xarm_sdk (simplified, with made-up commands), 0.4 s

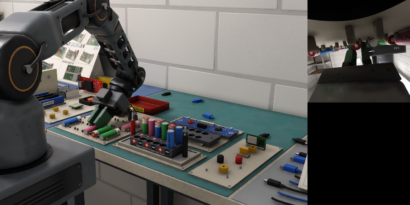R 451 156 830, -79 6 -61, -8 -100 1, 16. Base. Camera -319 -603 1213, 78 56 -29, 58 -81 -1
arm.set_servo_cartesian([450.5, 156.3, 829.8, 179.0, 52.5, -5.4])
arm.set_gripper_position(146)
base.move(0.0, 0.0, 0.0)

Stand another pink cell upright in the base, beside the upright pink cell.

arm.set_servo_cartesian([450.2, 154.0, 855.7, 178.4, 52.1, -6.3])
arm.set_gripper_position(4)
base.move(0.1, 0.0, 0.0)
